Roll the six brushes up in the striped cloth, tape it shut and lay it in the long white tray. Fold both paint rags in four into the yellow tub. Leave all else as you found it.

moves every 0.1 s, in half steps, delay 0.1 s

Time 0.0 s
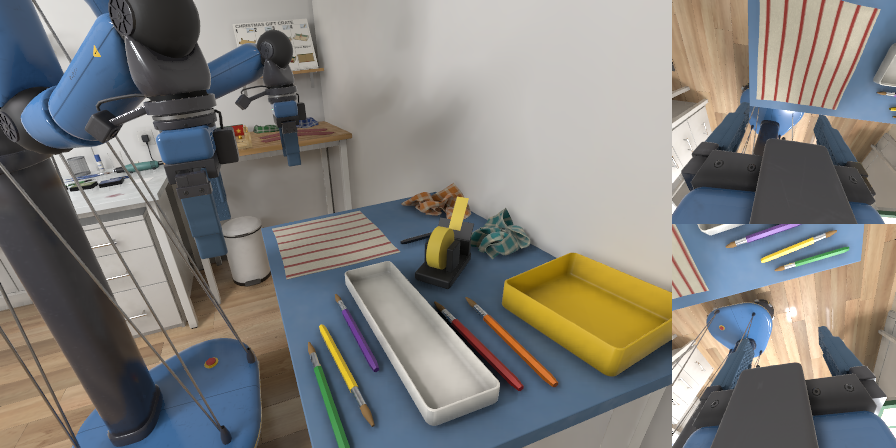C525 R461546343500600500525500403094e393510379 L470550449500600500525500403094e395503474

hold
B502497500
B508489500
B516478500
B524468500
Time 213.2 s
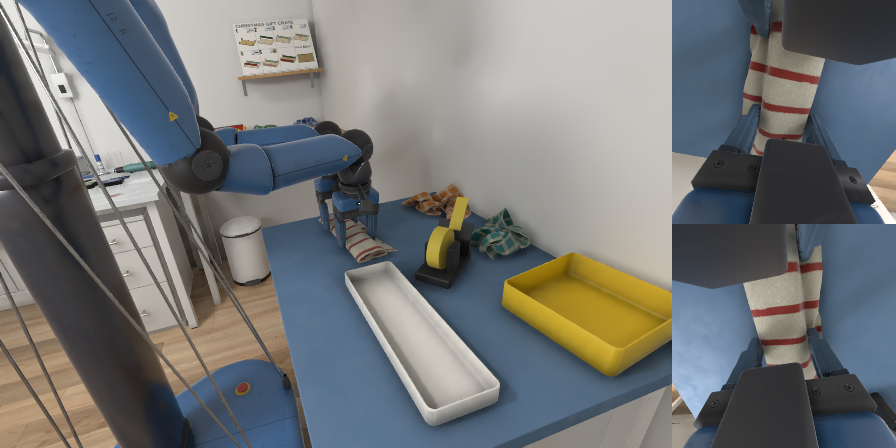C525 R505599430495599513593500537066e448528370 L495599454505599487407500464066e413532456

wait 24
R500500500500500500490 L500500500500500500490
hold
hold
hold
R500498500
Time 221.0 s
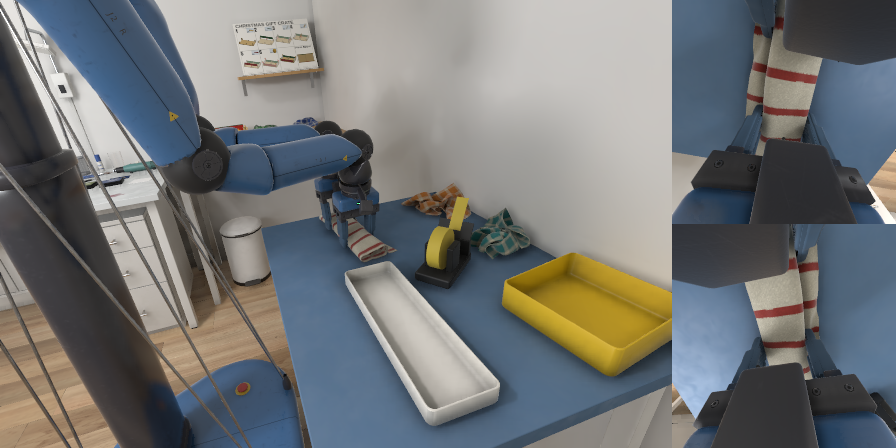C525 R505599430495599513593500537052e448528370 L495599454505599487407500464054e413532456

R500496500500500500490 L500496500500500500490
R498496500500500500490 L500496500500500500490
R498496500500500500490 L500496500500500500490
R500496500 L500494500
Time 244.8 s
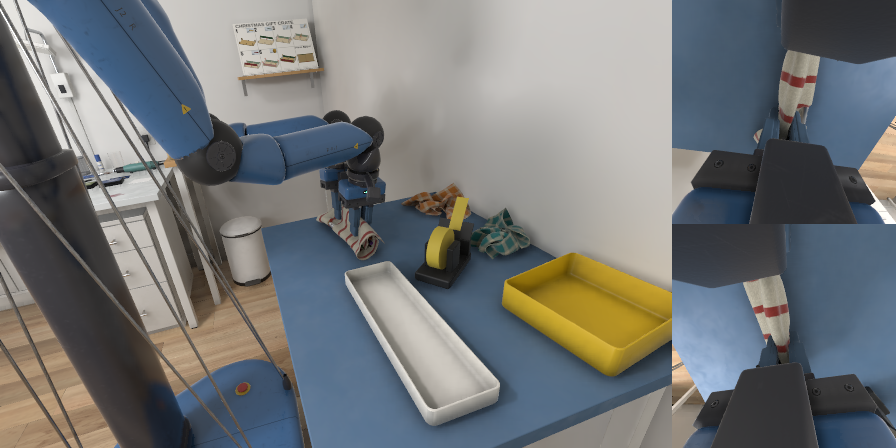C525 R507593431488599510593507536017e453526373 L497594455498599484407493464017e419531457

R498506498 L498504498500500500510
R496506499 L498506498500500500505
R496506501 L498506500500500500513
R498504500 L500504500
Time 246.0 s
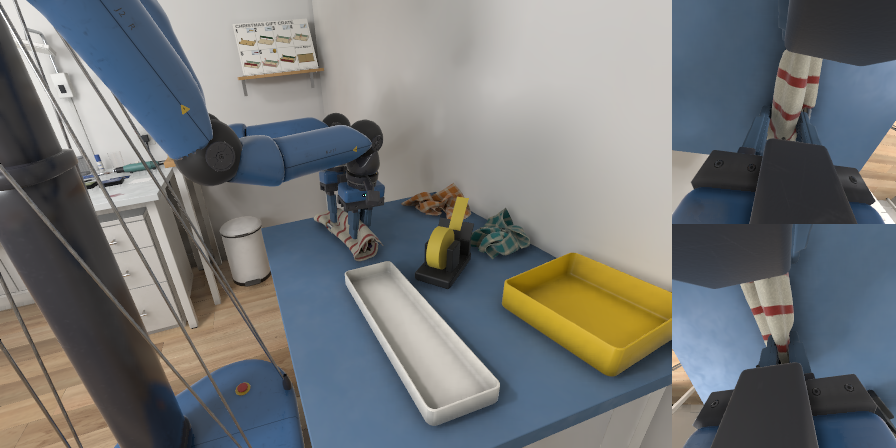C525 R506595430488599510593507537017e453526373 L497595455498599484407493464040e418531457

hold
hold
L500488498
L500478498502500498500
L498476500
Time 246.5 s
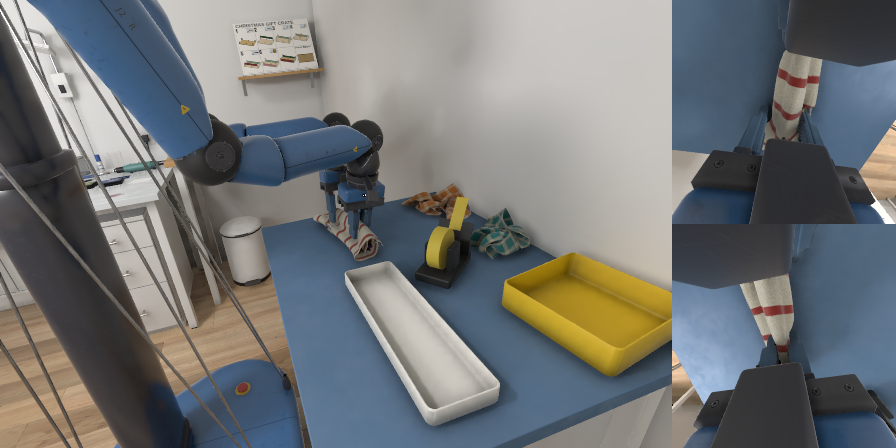C525 R506595431488599510593507537017e453526373 L497594455498599484407493464046e418531457

L498476500501500496500
L496476501504500489500
L490474502507500482500
L480472502508500478500
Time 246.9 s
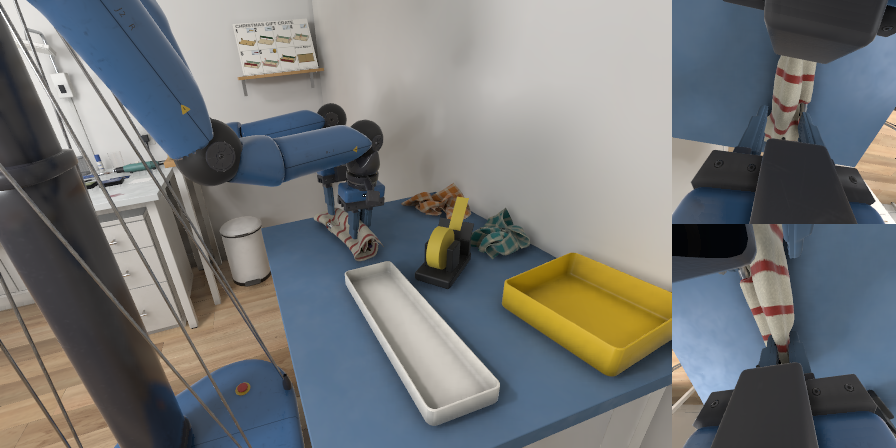C525 R506595431488599510593507537017e453526373 L496589455503599486407498463046e415532456

L471474500508500478500
L480484500505500487500
hold
hold
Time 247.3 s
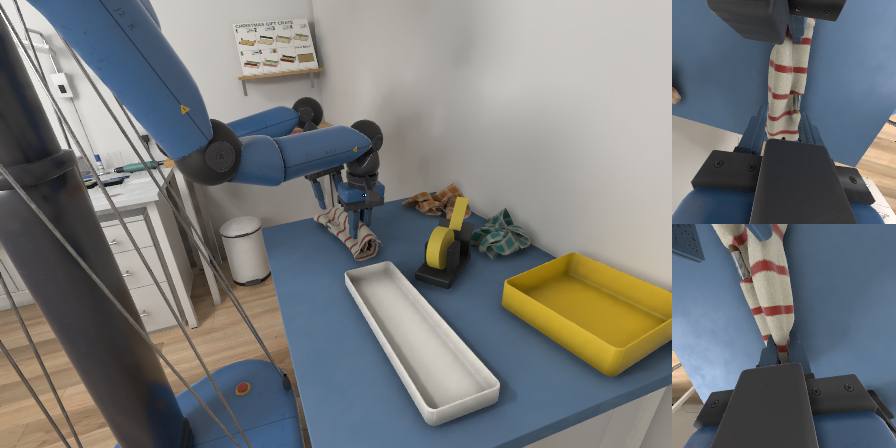C525 R506595430488599510593507537017e453526373 L491584455518598492408513464046e402533455

L504500499500500500500
L502500500
hold
hold
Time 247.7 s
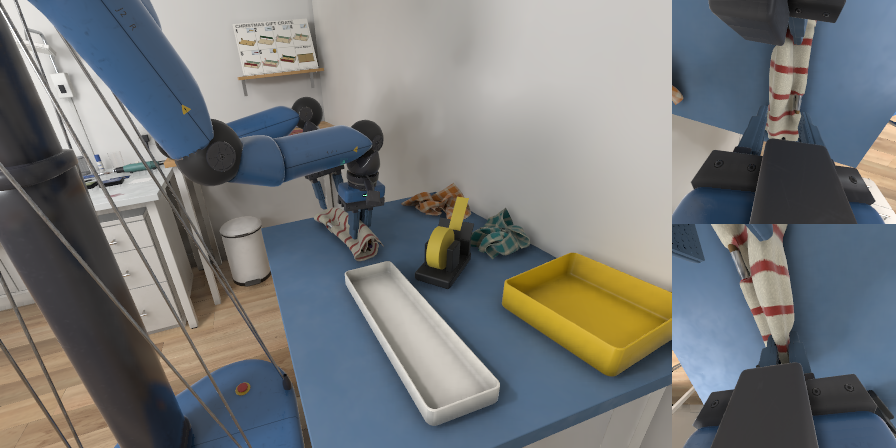C525 R506595431488599510593507537017e453526373 L492584455518598492408514464046e402533455

hold
hold
hold
hold
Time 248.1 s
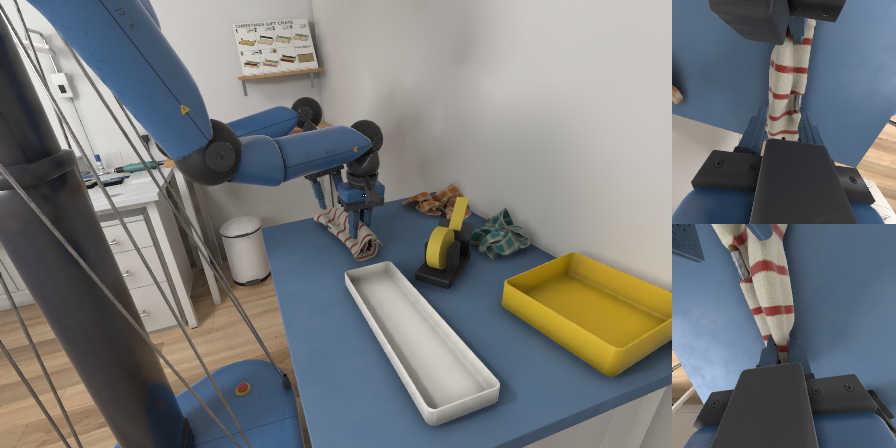C525 R506595431488599510593507537017e453526373 L492584455518598492408514464046e402533455

hold
L493500497494500499492
L489502494488498500484
L488504492484496501500
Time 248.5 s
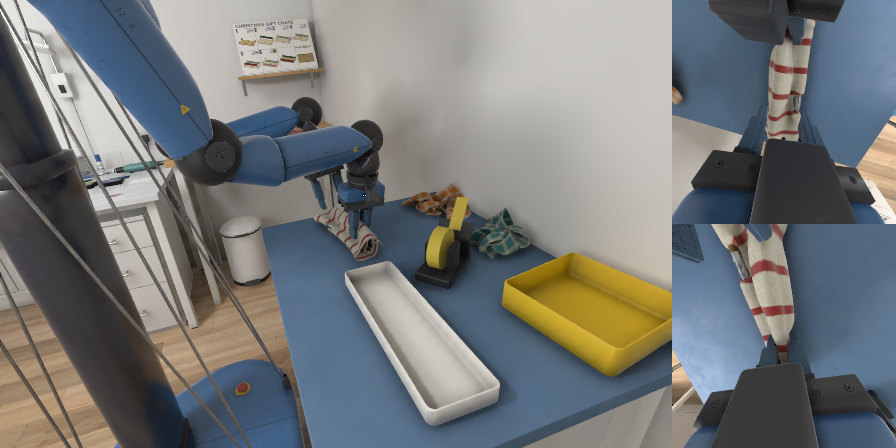C525 R506595430488599510593507537017e453526373 L491584455518598490408513464046e401533455

L490504492484496499485
R500500500 L491506494485496499500
R500498500 L492506491486496501491
L494508491484496501500
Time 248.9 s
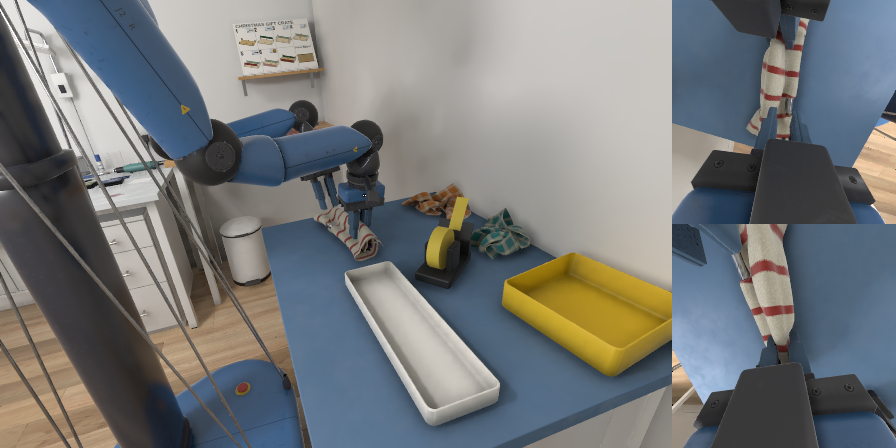C525 R506595431488599510593507537017e453526373 L489585453519596479409509460021e399533455

L494508493484498501495
L495508495484498501500
R500498500 L497510495485496499495
L499510496488496500500
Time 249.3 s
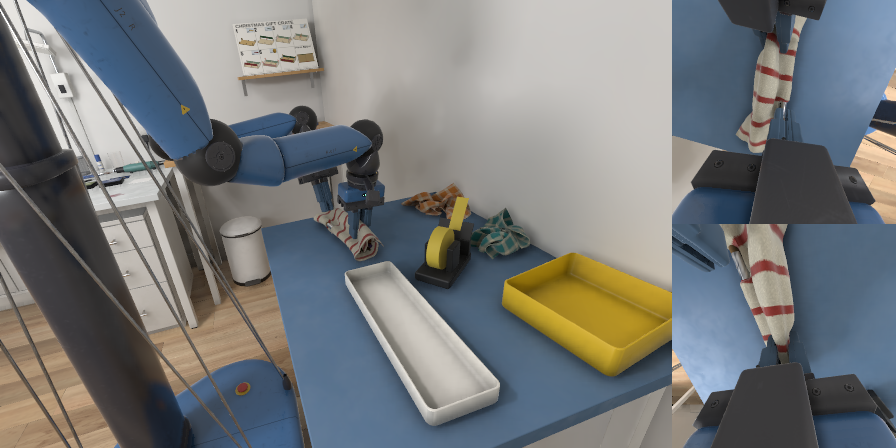C525 R506595431488599510593507537017e452526373 L488587451518593468410503457004e399533455

L499510496492498500500
R500498500 L500514498
R500496500 L500518498
L502518498
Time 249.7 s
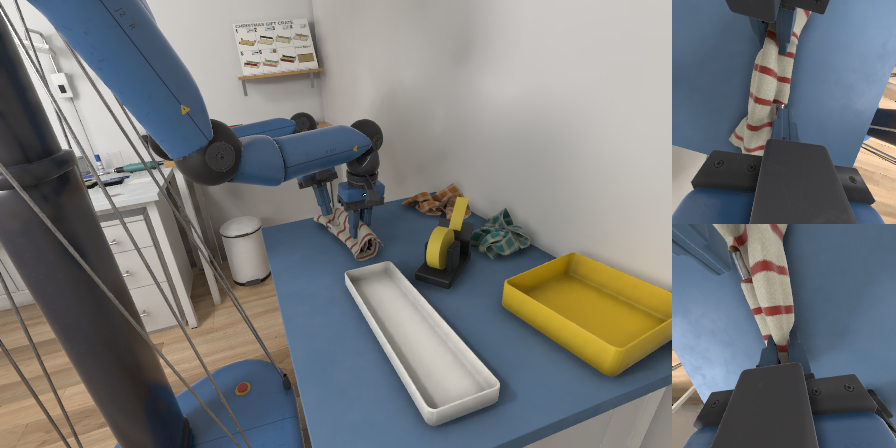C525 R506595431488599510593507537017e452526373 L488590451519591462411500455000e398533455

L502516498
L500510500
hold
hold
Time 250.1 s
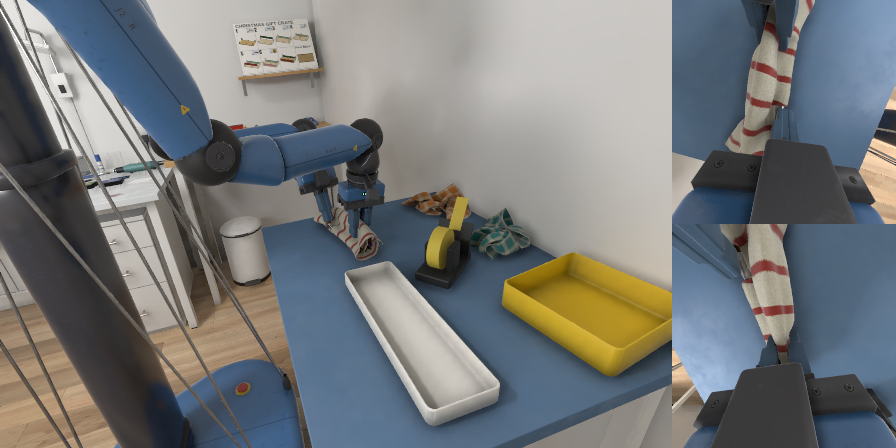C525 R506594431488599510593507537017e452526373 L488593450519591462411500455000e399533455

hold
R500498500 L500502500
L500504500
L500506500
L500506500
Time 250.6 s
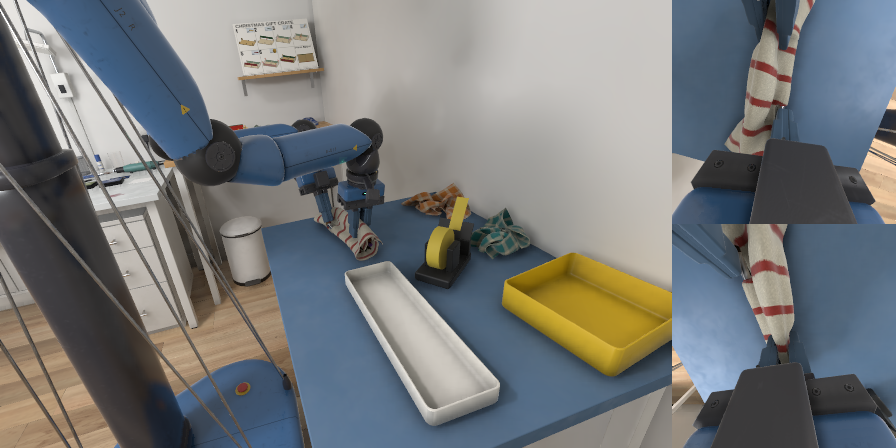C525 R506594431488599510593507537017e452526373 L488594450519591463411500455000e399533455

L500506500
L500506500
L500506500
L500506500
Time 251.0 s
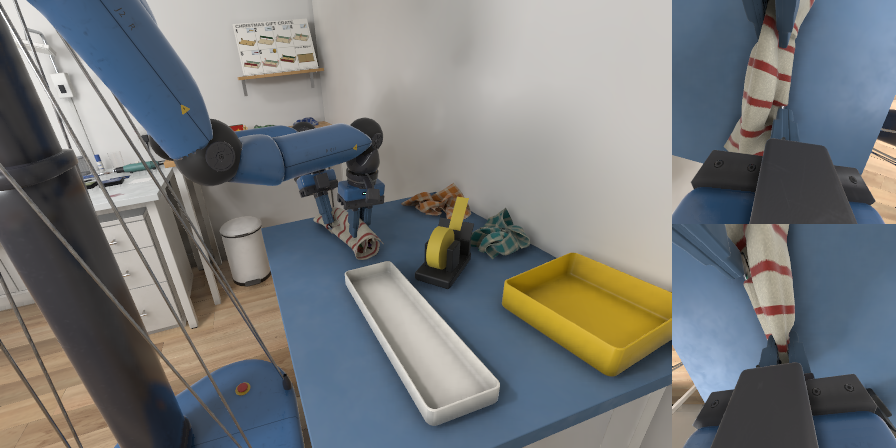C525 R506594431488599510593507537016e452526373 L488595450520591463411501455000e399533455

L500508500
L500508500
L500508498
L500508500
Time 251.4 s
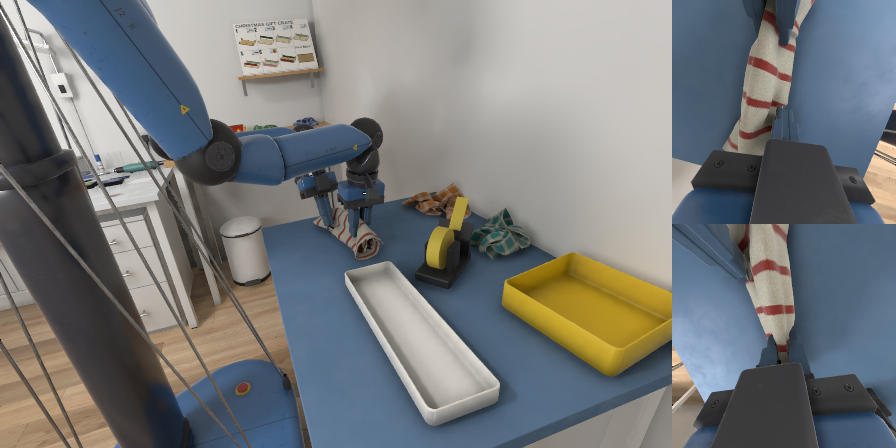C525 R506594431488599510593507537016e452526373 L488596450520591463411501455000e399533455

R500500500 L500500500
hold
hold
hold
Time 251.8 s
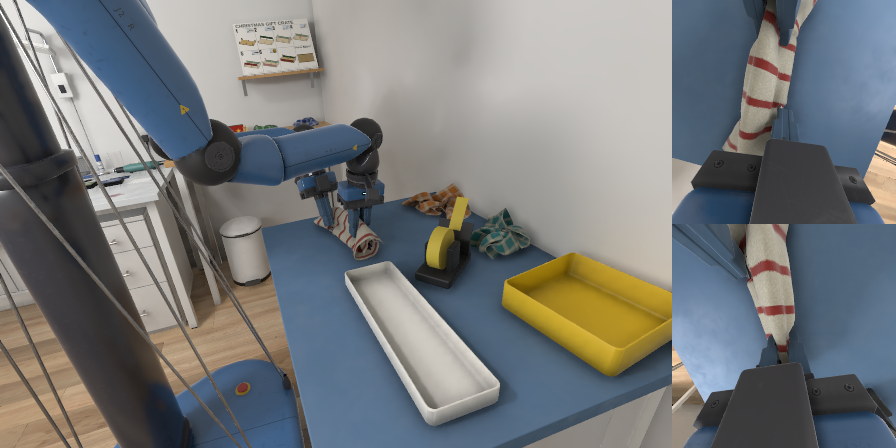C525 R506594431488599510593507537016e452526373 L488596450520591463411501455000e399533455

hold
hold
L498502498498500502500
hold
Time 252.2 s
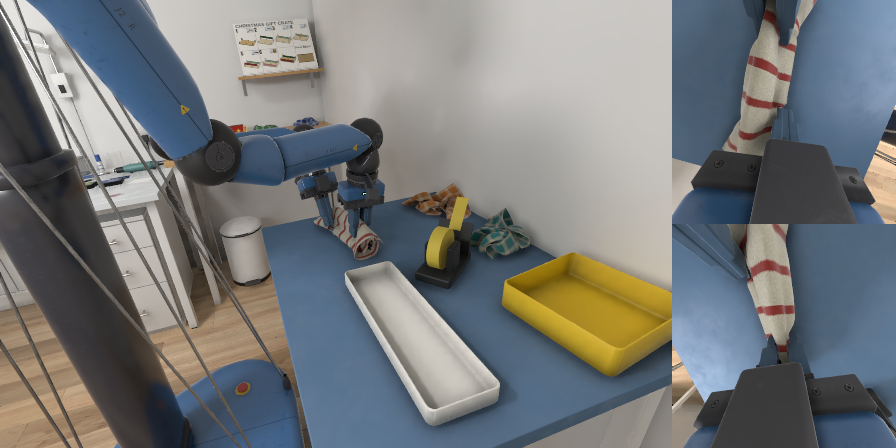C525 R506594431488599510593507537016e452526373 L488596450520591463411501455000e399533455

L500502498
L501502496
L500502492
L502502489
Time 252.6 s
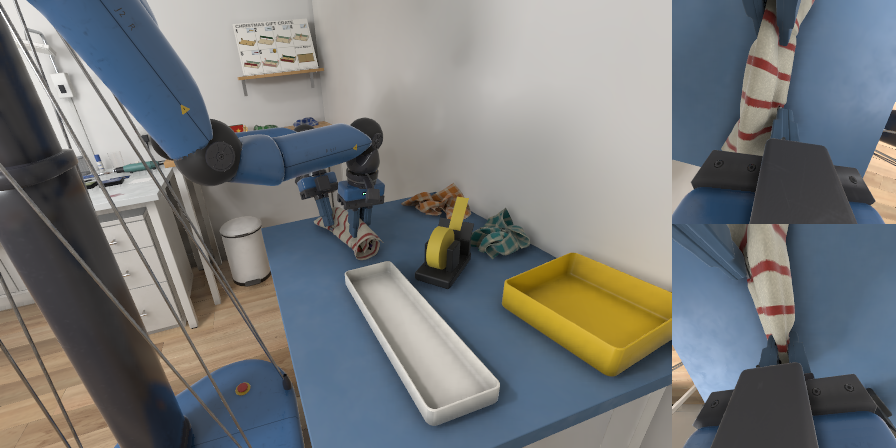C525 R506594431488599510593507537016e452526373 L488596450519591462411500455000e400533455

L504502491
L506502491
L506500491
L506498491
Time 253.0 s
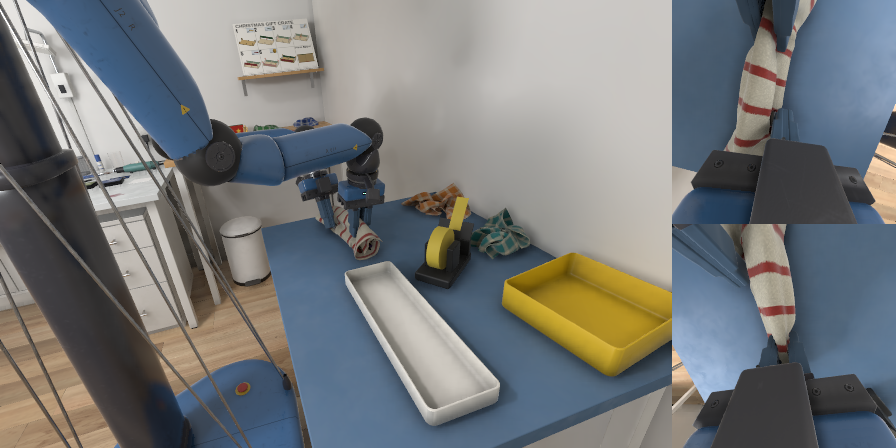C525 R506594431488599510593507537016e452526373 L489597448519591462411499455000e400533455

L504498489
L504498489
L504500491
L505500493
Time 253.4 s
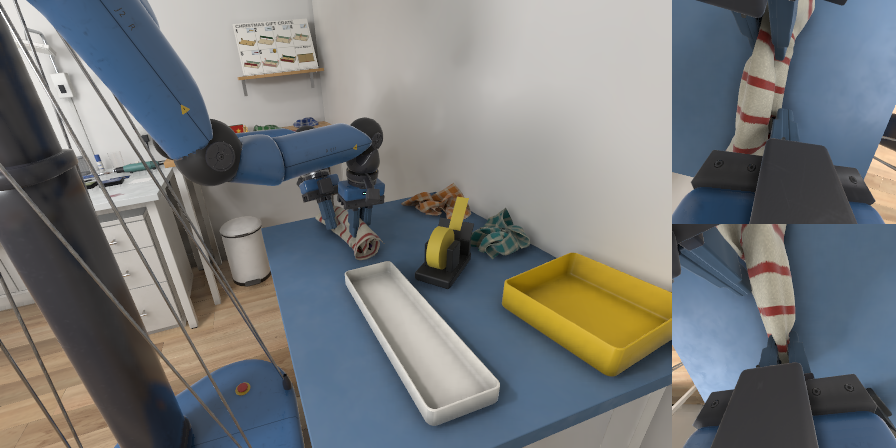C525 R506594431488599510593507537016e452526373 L490597446519591462411499455000e401533456

L505500493
hold
L502498498
hold
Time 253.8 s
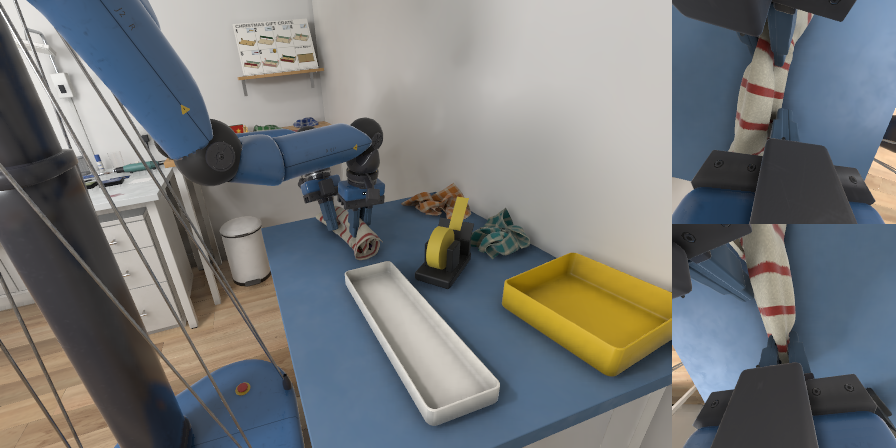C525 R506594431488599510593507536016e452526373 L491597444518591462411499455000e401533456

hold
hold
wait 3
L500492500
L500486500
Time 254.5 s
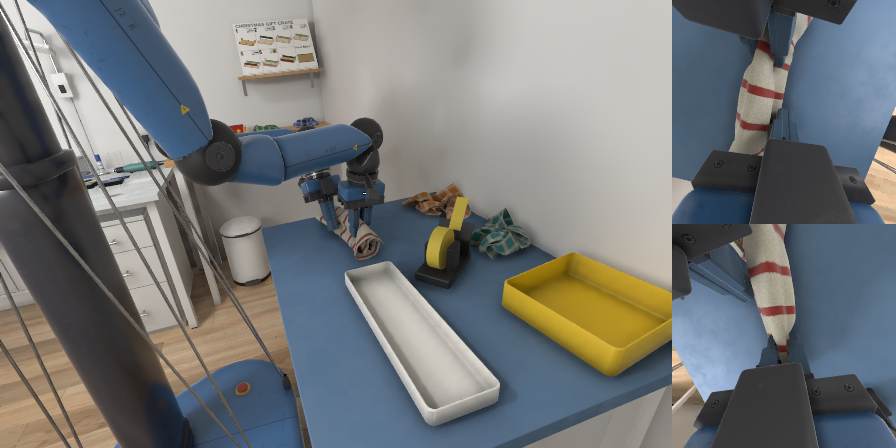C525 R506594431488599510593507536016e452526373 L491597444519591462411499455000e401533456

L500482500
L498482500500500500511
L498480502502500502500
L497480507507500503520
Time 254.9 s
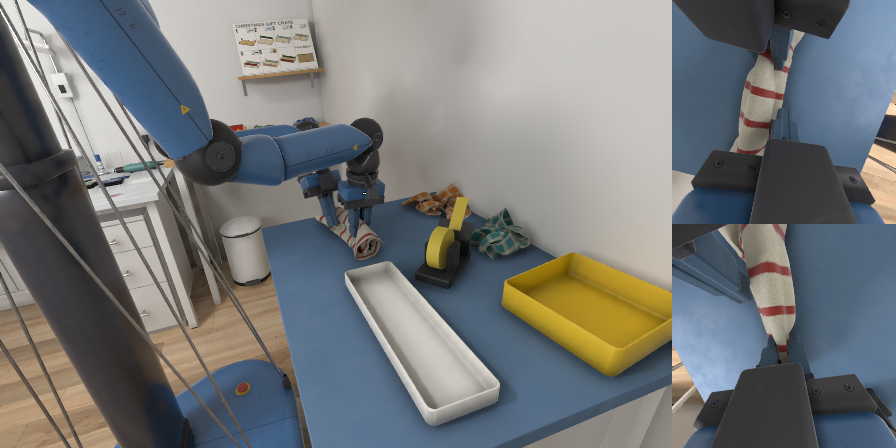C525 R506594431488599510593507537016e452526373 L491593444519591462411499455000e401533455

L496480511507500503500
L493480514507500505523
L491480516507500505500
L491480516505500503500
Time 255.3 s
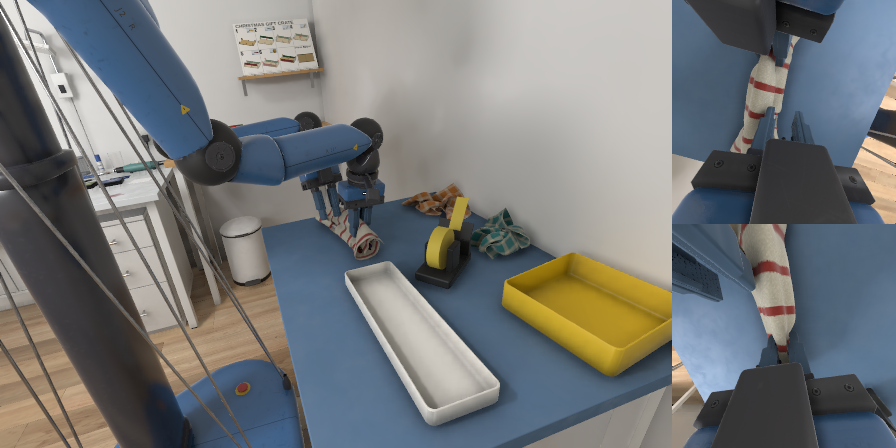C525 R506594431488599510593507537016e452526373 L490589447516593467411499455030e401533455

L494486511502500502500
hold
L500500500
hold
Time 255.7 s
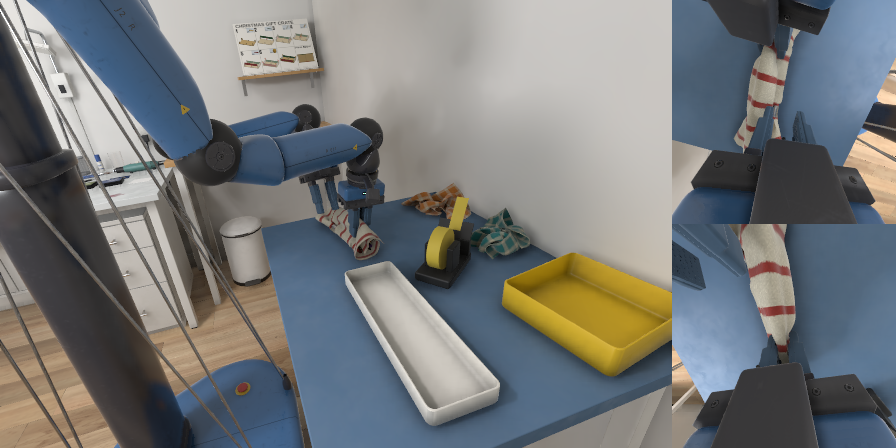C525 R506594431488599510593507537016e452526373 L488586449515594469411499455030e401533455

L500500500500498500500
L500496500497490507500
L500492500495480513500
L500490500495474513500
L498490500495474513500
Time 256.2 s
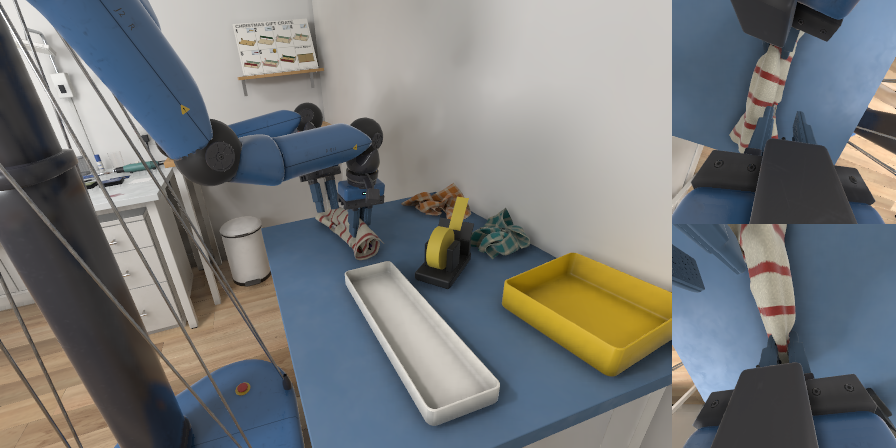C525 R506594431488599510593507537016e452526373 L488585449512594468416492446030e402533456

L498492500493474516500
L498492500493474516500
L498492500493474514500
L498492502493474514500
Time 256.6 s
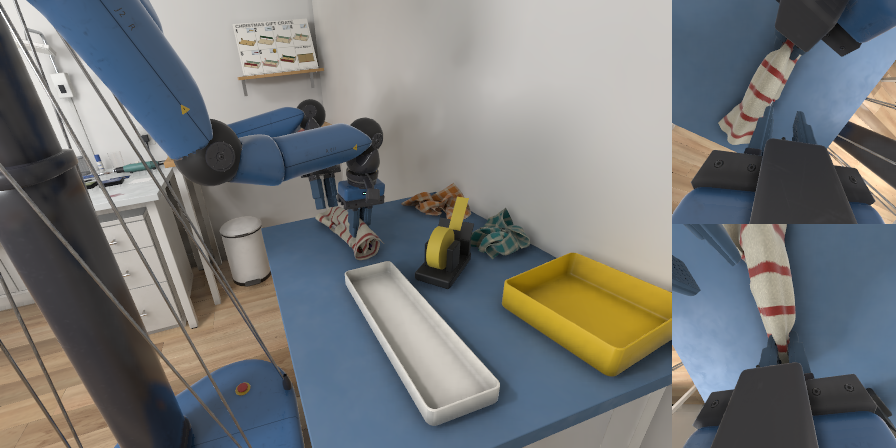C525 R506594431488599510593507537016e452526373 L488583449509593465431481431030e404533456

R500500500500500498500 L498494502493474516500
L498494500495474513500
L498494502495474513500
R500498500 L498494502493476516500
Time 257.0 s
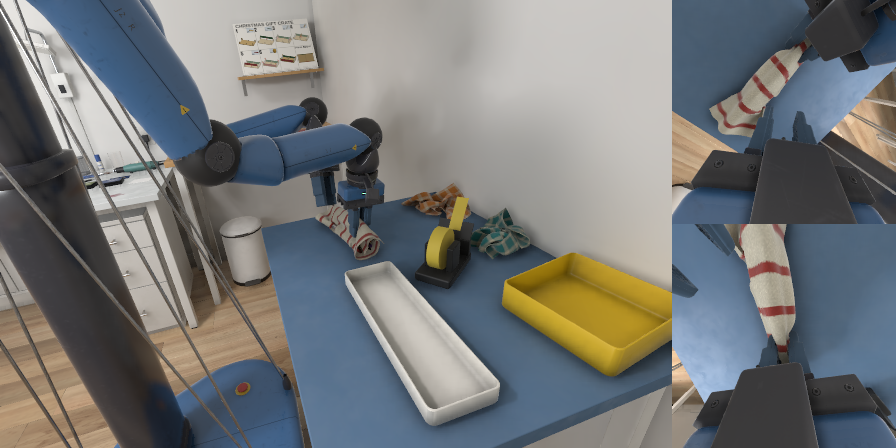C525 R506594431489599510593507537016e452526373 L488582449506592462449470419030e406533457

L498494502493476516500
L499492504493474514500
L501494504495474513500
L501494504495474513500
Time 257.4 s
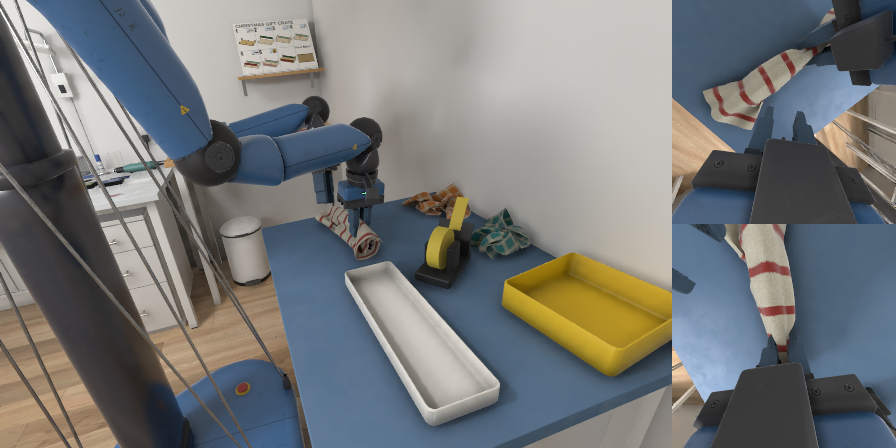C525 R506594431489599510593507537016e452526373 L487580450504591458470461413030e407533457

L499494504493474514500
R500498500502500498500 L497496505493474516500
L499496504493474516500
L499496506493474514500
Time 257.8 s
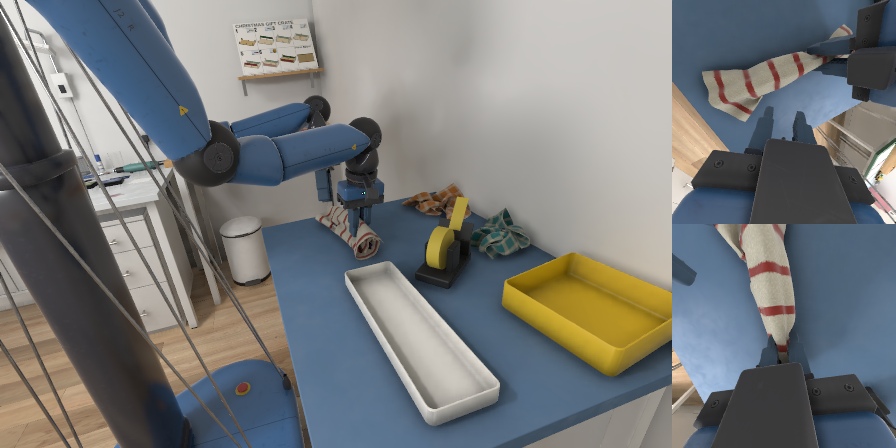C525 R506594431490599511593506537016e452526373 L487579451502589454493454411030e409532458

L499496506495476513500
R500498500 L499496506495476513500
L501496506493474514500
L501496506493474516500
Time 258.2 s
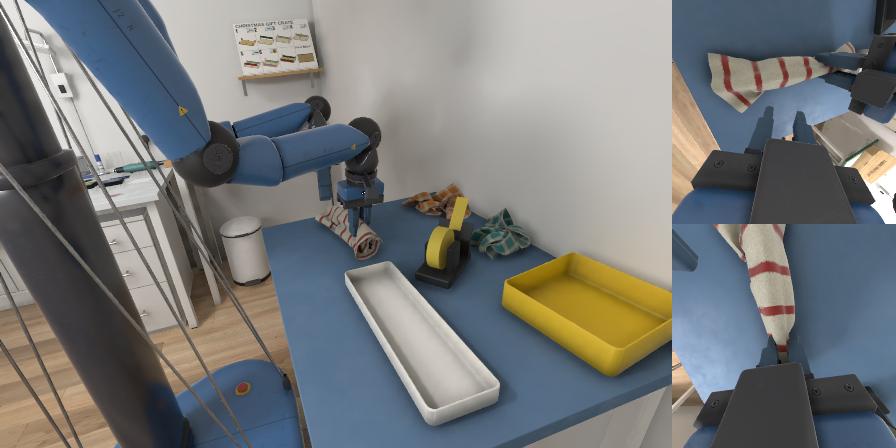C525 R506594431490599511593506537016e452527373 L487578453502586450515450415030e409532458

L500496508495474515500
R500498500 L500496508495474513500
L499496506493474514500
L500498508493474514500
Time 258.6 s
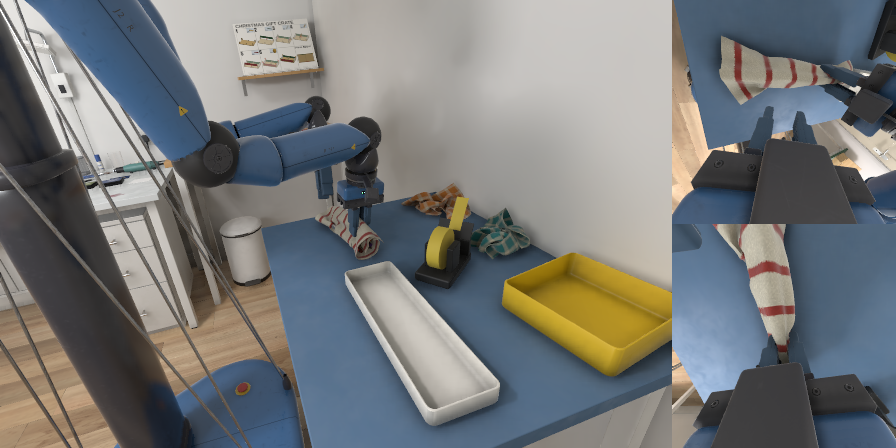C525 R506594431490599511593506537016e452527373 L487578454503584446537449423030e410532459

R500498500 L500498510495476513500
L500498508495476515500
R500498500 L500498508493474516500
L500498510493474514500
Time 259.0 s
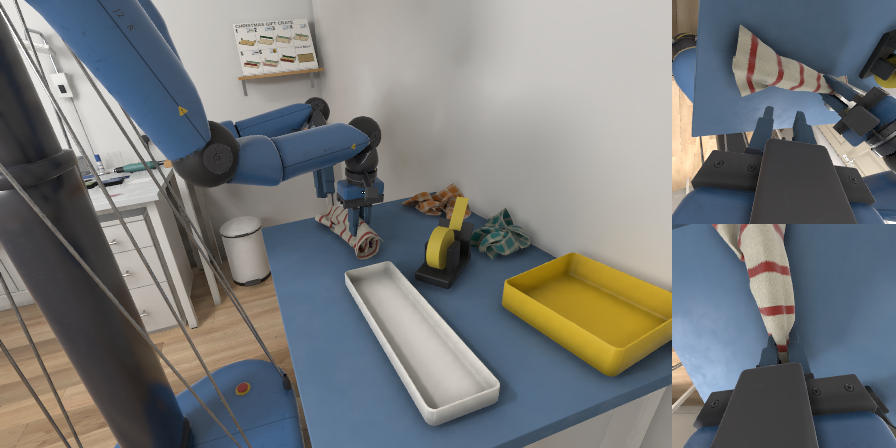C525 R506593431490599511593506537016e452527373 L487577456505582443557451435030e411532460

R500498500502500498500 L500498510493474514500
L502498510493474514500
R498498500 L502498510495474513500
R500496500 L500498510495474515500
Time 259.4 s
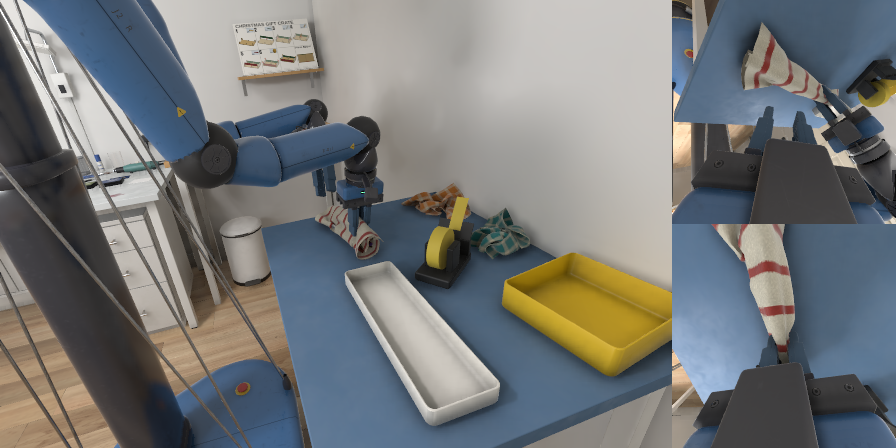C525 R506593431491599511593504537016e451527372 L488577459508579439574455451030e411532461

L500498510493474516500
L502498512493474514500
R500498500 L500498512495474513500
R500496500 L500498512495476513500
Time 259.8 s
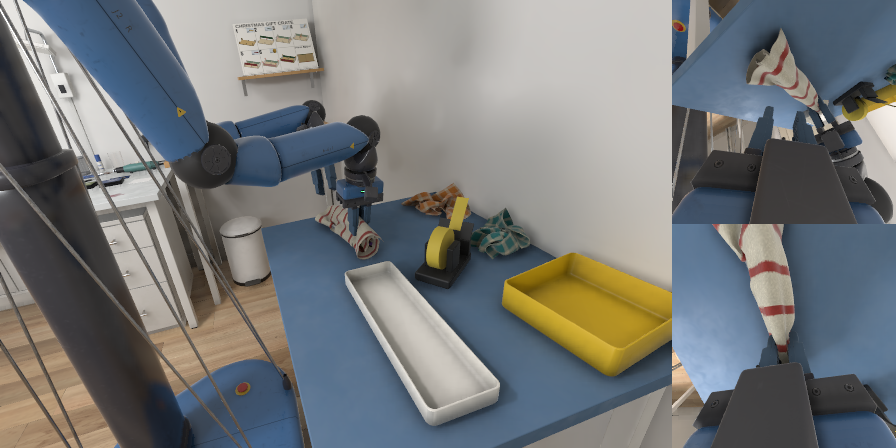C525 R506593431491599511593504537016e451527372 L488577461512577437587462470030e410532461

L500498512495476513500
L503500514493474516497
R500498500 L503500514493474516500
R500496500 L501498514495474513500
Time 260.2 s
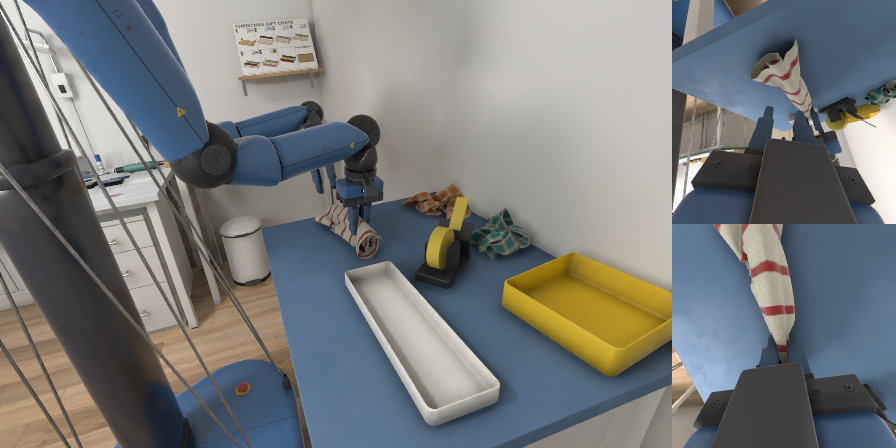C525 R506592431491599511593504537016e451527372 L488577464515575436595472489030e410532462

L501498514495474513500
L500500512492476512500
R498498498502500498500 L503500514489484504500
R498496500 L503502516485494497500
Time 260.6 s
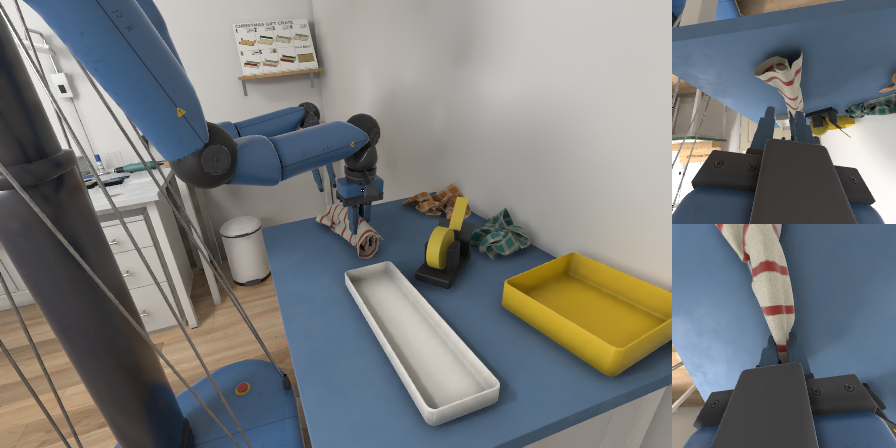C525 R506592431491599511593504537016e451527372 L489576467521573435598481509027e409532462

R500496500 L504506520481502488500
R500496500500500498500 L507512523480506482500
R500494500 L508518527480508480500
R500494500502500498500 L508524531478508480500
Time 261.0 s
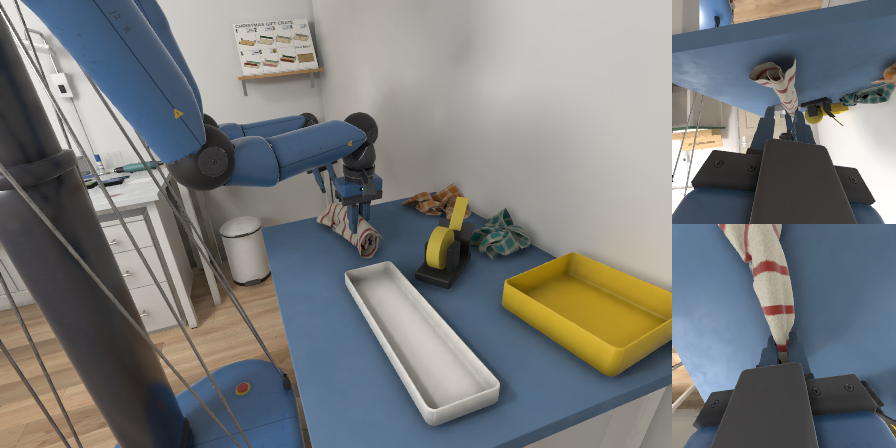C525 R506591431493599512593502537016e450527372 L490579472526561425595472511027e412531466

R500494500 L509528533478508482500
R500492500 L509528533480508482500
R500492500 L506524531482506483500
R500494500502500498500 L506522527485504485500
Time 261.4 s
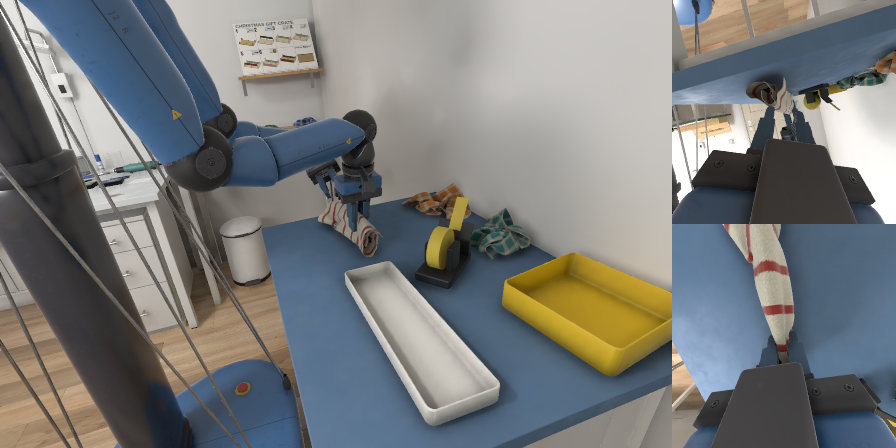C525 R506590431494599512593501537016e449528371 L492584479529543414591460511027e421527477

L504518520487504488500
L500508510
L498502502500502498500
hold
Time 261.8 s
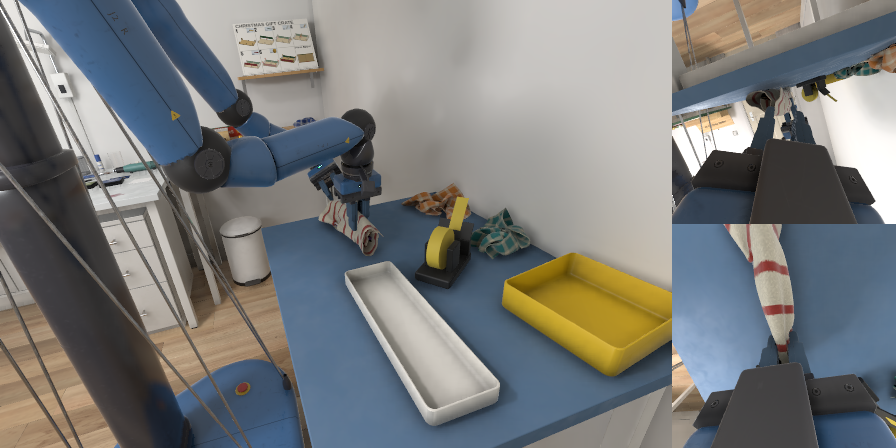C525 R506589431495599513593500537016e449528371 L492587483530534411588454512027e430521488

hold
hold
R500498500
hold
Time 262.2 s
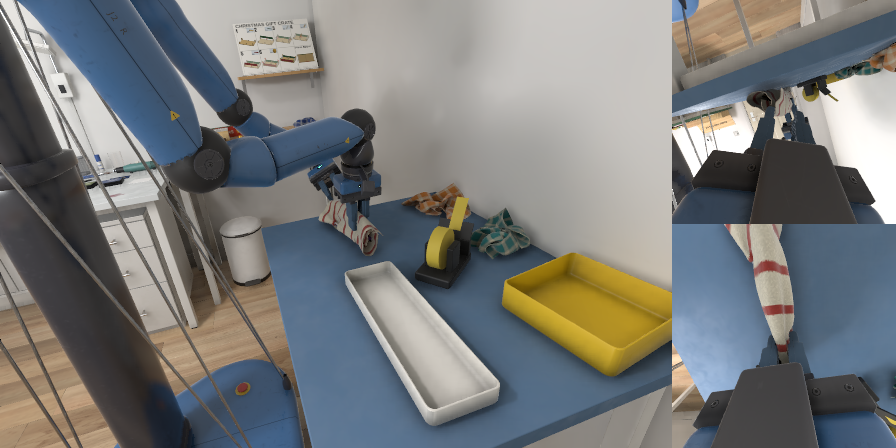C525 R506589430495599513593500537016e449528371 L492587483529534411588454511027e430521488

hold
hold
hold
hold
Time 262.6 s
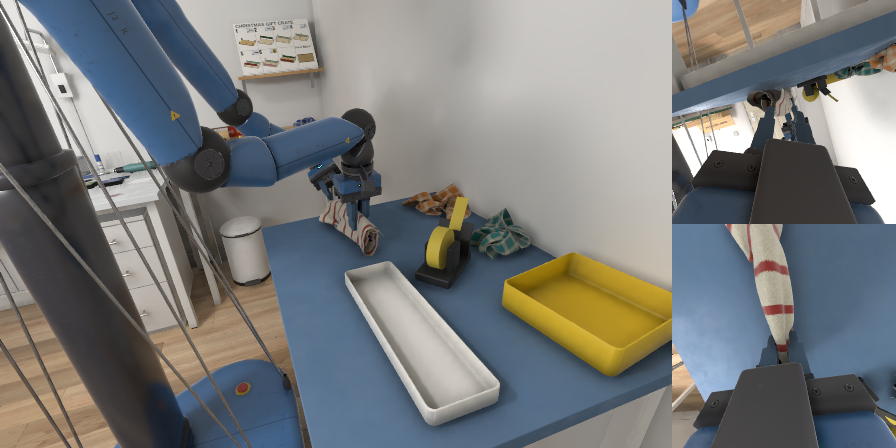C525 R506589430495599513593500537016e449528371 L492587483529534411588454511027e430521488

hold
hold
hold
hold
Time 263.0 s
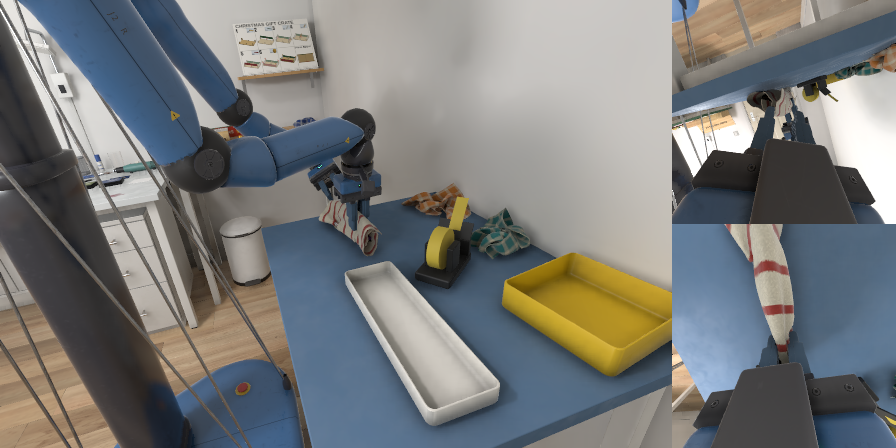C525 R506589431495599513593500537016e449528371 L492587483529534411588454511027e430521488

hold
hold
hold
hold
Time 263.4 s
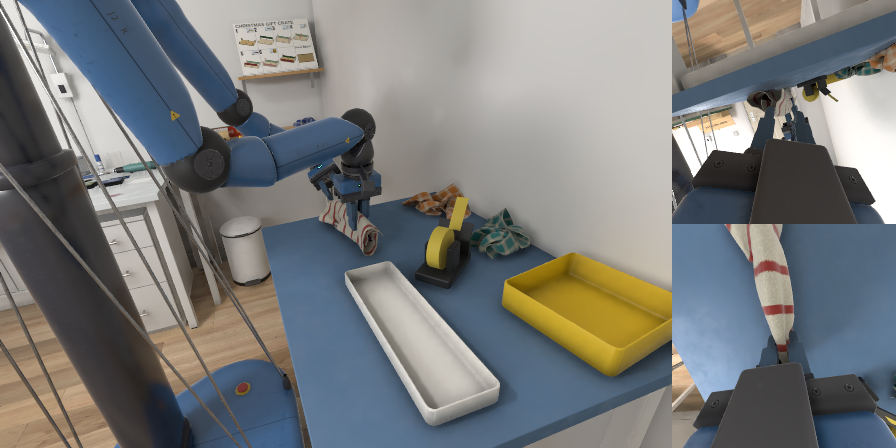C525 R506589430495599513593500537016e449528371 L492587483529534411588454511027e430521488

hold
hold
hold
hold
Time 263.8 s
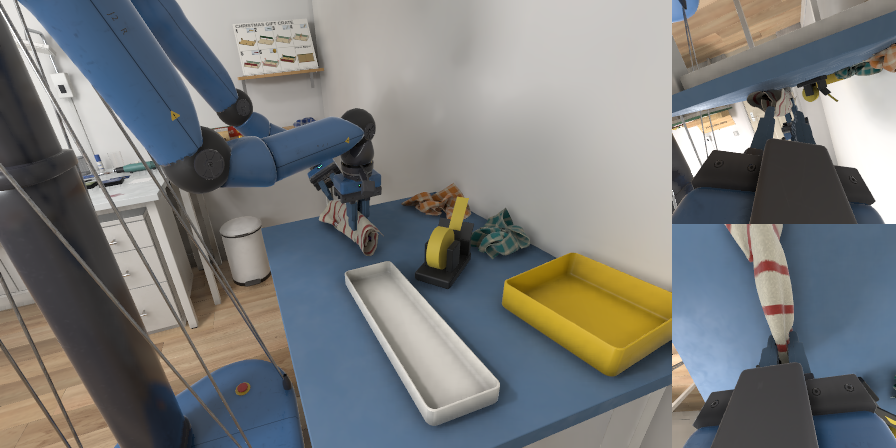C525 R506589430495599513593500537016e449528371 L492587483529534411588454511027e430521488

hold
hold
hold
hold
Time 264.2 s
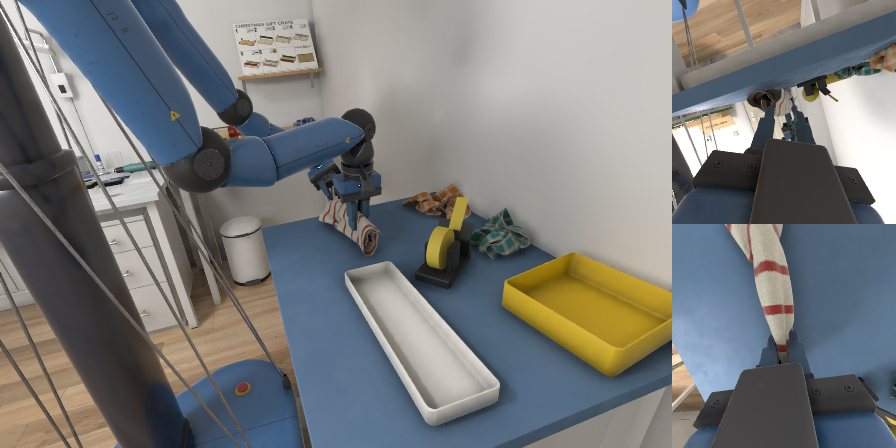C525 R506589430495599513593500537016e449528371 L492587483529534411588454511027e430521488

hold
hold
hold
hold
